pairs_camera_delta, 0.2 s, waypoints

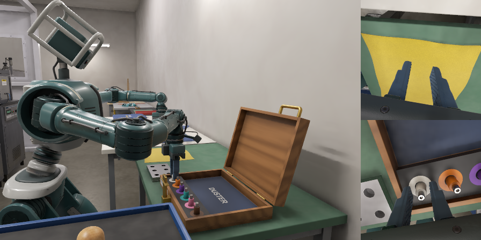R -22 199 891, -1 99 15, 29 14 -95, 27. L -109 78 1418, 1 99 -10, 99 0 11, 30. Base. Camera 387, 1 -99 -15

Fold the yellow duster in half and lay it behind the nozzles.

R: position x=-2 y=-28 z=+4 rotation rx=+0.5 ry=+2.5 rz=+0.5 grip=+3 | L: position x=-2 y=+21 z=+1 rotation rx=+0.0 ry=-0.2 rz=-0.1
